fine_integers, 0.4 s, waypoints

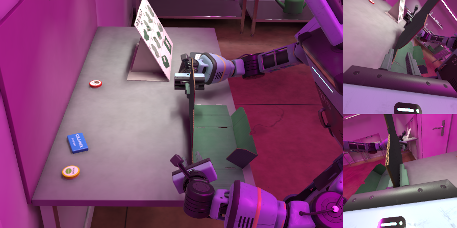R 560 -148 151, 9 100 0, 100 -9 0, 3. L 596 182 127, -4 -98 -18, -92 -4 40, 32. Base. Camera 742 1122 888, -8 -84 -54, -100 8 2
55995,-14769,15066,-12747,-11614,-12723,260,59567,18192,12665,15086,-10282,8040,3188,0,0,0

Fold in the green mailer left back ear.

55970,-14601,14410,-12819,-11619,-12639,0,60839,18464,9236,18994,-6051,3431,1188,-1,3,1
